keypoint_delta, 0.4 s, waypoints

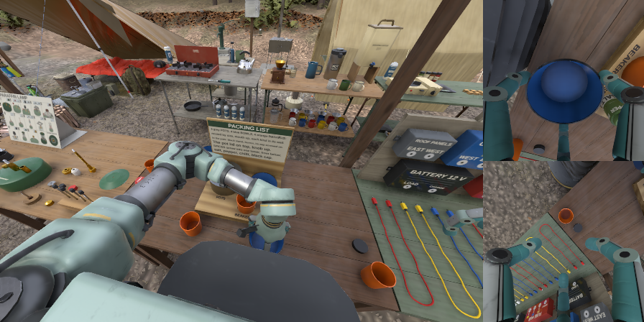R 463 325 109, 0 100 0, -13 0 99, 77, tips 0 -47 147, 41 24 146, -40 23 146. L 85 574 200, 0 100 0, -74 0 68, 113, tips 0 67 147, 55 -31 147, -56 -32 147. Base. Head 13 45. Camera 671, 0 71 70, 100 0 0

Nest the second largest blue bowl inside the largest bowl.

R500500500501500495500500504t500500500i501500500m500500500 L506429570508498489488500511t500494501i488506501m511506501 B500500500 E499500
